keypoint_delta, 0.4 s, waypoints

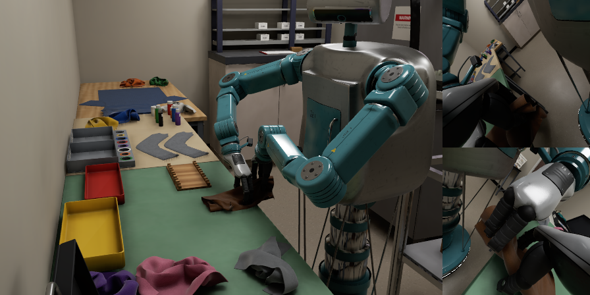R 66 574 1279, 1 100 -2, 32 -2 -95, 75, tips 15 2 124, 21 92 125, 4 91 125. L 129 546 1299, 0 100 0, 29 0 -96, 9, tips 15 -35 125, 21 -57 125, 4 -61 126. Base. Camera 589, 0 31 95, 100 0 0

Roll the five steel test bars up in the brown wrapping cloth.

R500500500502500496498500504t500503500i499500500m500499500 L500500500499500504501500495t500499500i500500500m500503499
